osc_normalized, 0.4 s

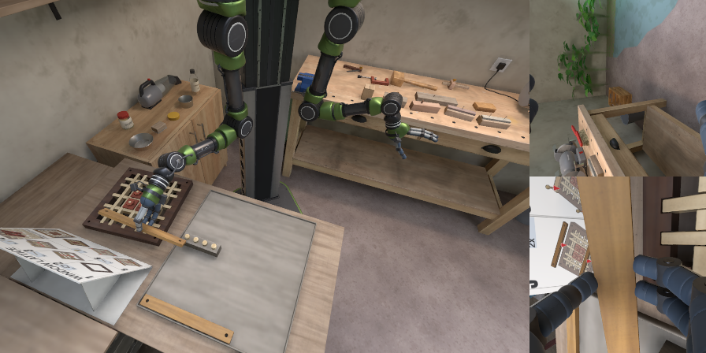R 367 -613 112, 35 -50 -79, -71 40 -57, 27, tips 0 -24 145, 12 20 146, -12 20 146. L 402 521 188, 66 62 -42, -30 -28 -91, 126, tips 0 75 145, 12 -74 147, -12 -74 147. Base. Camera 915 -400 882, -61 25 -75, 34 94 4

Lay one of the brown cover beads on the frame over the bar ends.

[-0.185, -0.266, -0.038, 0.302, 0.288, -0.001, 0.80, 0.000, 0.000, 0.000, 0.000, 0.000, 0.000, 0.000, 0.000, 0.000, 0.001, -0.002, 0.001, 0.000, 0.000, 0.000, -1.00, 0.000, 0.000, 0.000, 0.000, 0.000, 0.000, 0.000, 0.000, 0.000, 0.000, 0.000, 0.000]
